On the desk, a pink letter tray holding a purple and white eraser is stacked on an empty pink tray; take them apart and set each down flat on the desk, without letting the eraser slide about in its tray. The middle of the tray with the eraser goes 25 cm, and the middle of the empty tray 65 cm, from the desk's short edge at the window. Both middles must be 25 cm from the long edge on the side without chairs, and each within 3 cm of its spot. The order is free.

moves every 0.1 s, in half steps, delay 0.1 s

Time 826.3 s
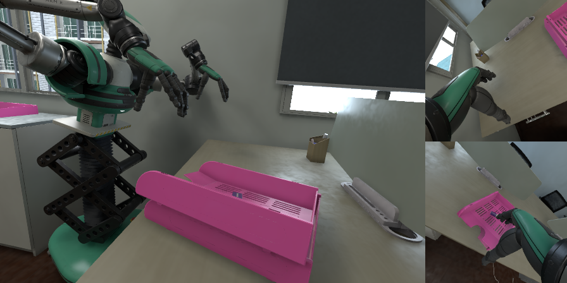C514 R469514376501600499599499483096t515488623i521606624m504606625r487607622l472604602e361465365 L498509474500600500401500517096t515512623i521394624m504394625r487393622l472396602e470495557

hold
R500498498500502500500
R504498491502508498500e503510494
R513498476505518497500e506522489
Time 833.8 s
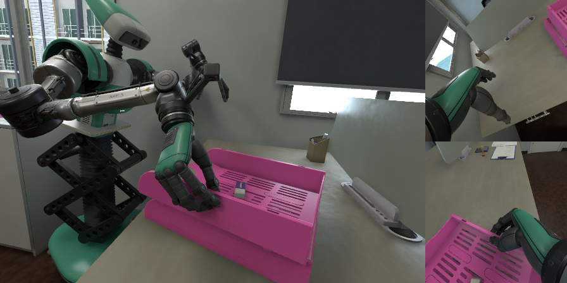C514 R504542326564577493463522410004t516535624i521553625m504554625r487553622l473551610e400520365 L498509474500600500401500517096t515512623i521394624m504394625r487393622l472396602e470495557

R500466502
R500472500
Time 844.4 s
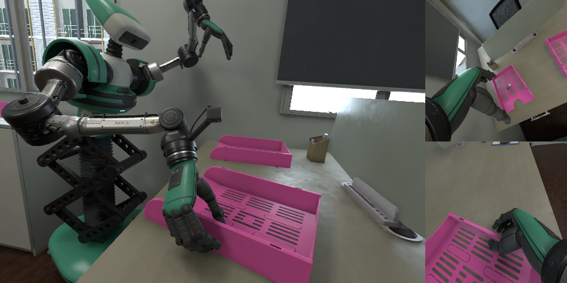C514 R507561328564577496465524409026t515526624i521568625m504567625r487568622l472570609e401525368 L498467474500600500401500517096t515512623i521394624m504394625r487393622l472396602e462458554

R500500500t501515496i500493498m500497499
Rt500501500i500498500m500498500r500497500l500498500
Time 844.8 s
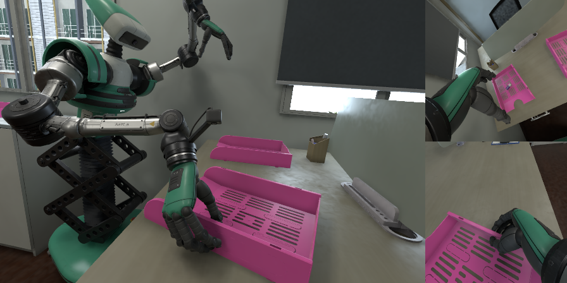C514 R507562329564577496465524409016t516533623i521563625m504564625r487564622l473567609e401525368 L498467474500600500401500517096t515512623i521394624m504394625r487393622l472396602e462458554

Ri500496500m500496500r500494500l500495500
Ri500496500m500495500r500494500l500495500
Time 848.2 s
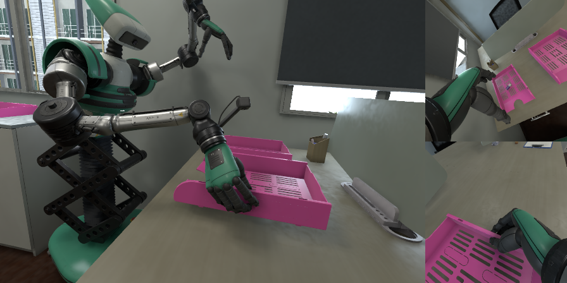C514 R526556349564576510491520402003t515533624i521551625m503552625r488553620l472549609e412526374 L498467474500600500401500517096t515512623i521394624m504394625r487393622l472396602e462457554

R513506517500494498500r500498499e509504506
R508510512500496500500
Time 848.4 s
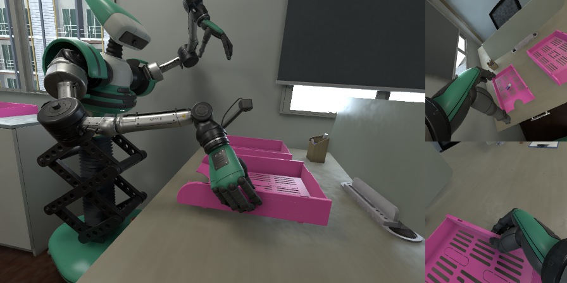C514 R528556351564576511494519402003t515533624i521551625m504552625r488553621l472549609e414527375 L498467474500600500401500517096t515512623i521394624m504394625r487393622l472396602e462457554

R508512510500496500500
R507516507
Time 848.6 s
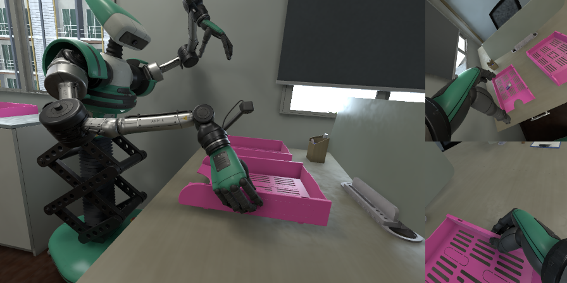C514 R529558352563576512496519402003t515533624i521551625m504552625r488552620l472549609e414527376 L498467474500600500401500517096t515512623i521394624m504394625r487393622l472396602e462458554

R503518505500498500500
R500518502
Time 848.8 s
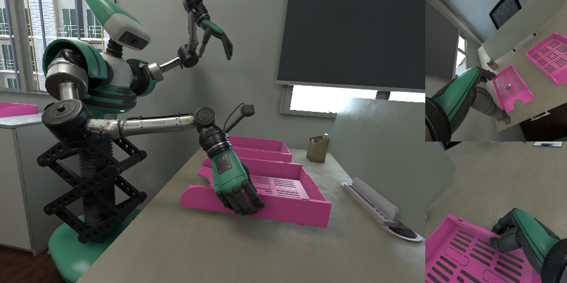C514 R530560353563576512497518402003t515533624i521551625m504552625r487552620l472549609e415528376 L498467474500600500401500517096t515512623i521394624m504394625r487393622l472396602e462458554

R498514502500500500500
R498508502
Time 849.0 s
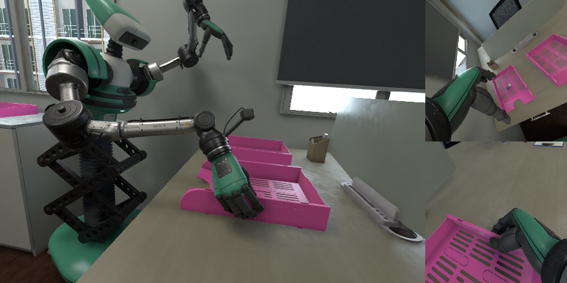C514 R530562353563577512497518402003t515533624i521551625m504552625r488552620l472549609e415528377 L498467474500600500401500517096t515512623i521394624m504394625r487393622l472396602e462458554

hold
hold
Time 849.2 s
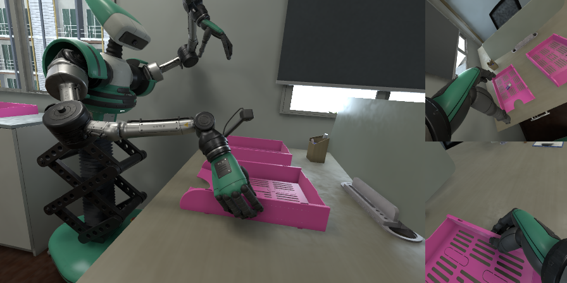C514 R530562353563576511497517402003t515533624i521551625m504552625r488552620l472549609e415529377 L498467474500600500401500517096t515512623i521394624m504394625r487393622l472396602e462458554

hold
R500508500500500500500t501521492i499489495m501491495r500499500
Rt500501500i500499500m500499500r500500501l500501500
Rt500499500i500501500m500501500r500501500
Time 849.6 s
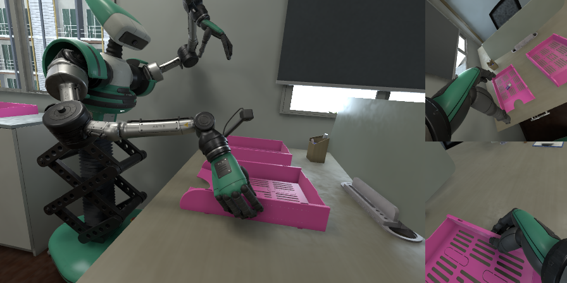C514 R530562353563576511497517401004t515533624i521551625m504552625r488552620l472549609e415529377 L498467474500600500401500517096t515512623i521394624m504394625r487393622l472396602e462458554

Rt500499500i500502500m500502500r500502500l499502500
Rt500499500i500502500m500503500r500503499l499503500
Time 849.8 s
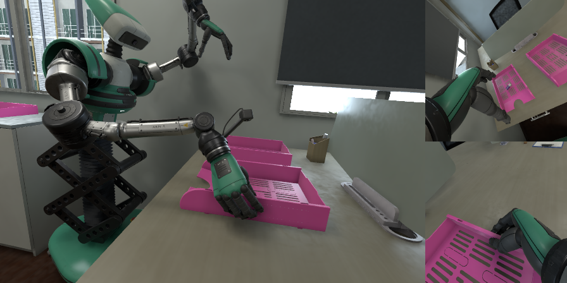C514 R530562353564576511497517401006t515531624i521552625m504552625r487552621l473549609e415529377 L498467474500600500401500517096t515512623i521394624m504394625r487393622l472396602e462458554

Rt500498500i500503500m500503500r500504500l500503500
Rt500494500i500512500m500512500r500510501l501508500
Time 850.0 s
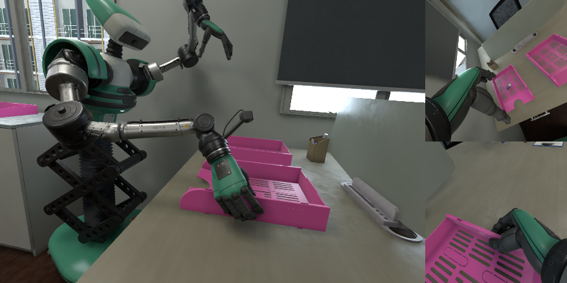C514 R530563353563576511497517402009t515530624i520554625m504554625r487554620l472551609e415529377 L498467474500600500401500517096t515512623i521394624m504394625r487393622l472396602e462458554

Rt500495500i500510500m500510500r500509501l500514500
Rt500499500r500507501
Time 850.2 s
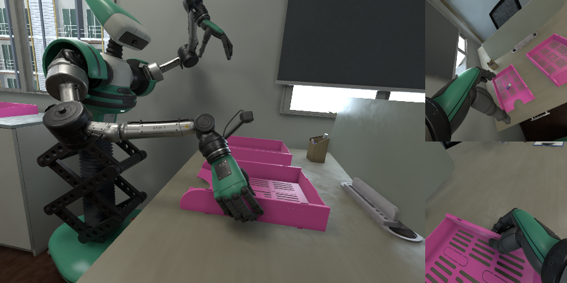C514 R530563353563577511497517402014t515528624i521557625m504557625r487557620l472554609e415529377 L498467474500600500401500517096t515512623i521394624m504394625r487393622l472396602e462458554

Rt500503500r500503501l500509501
R500492500t500499500i500506500m500505500r500506501l500509501
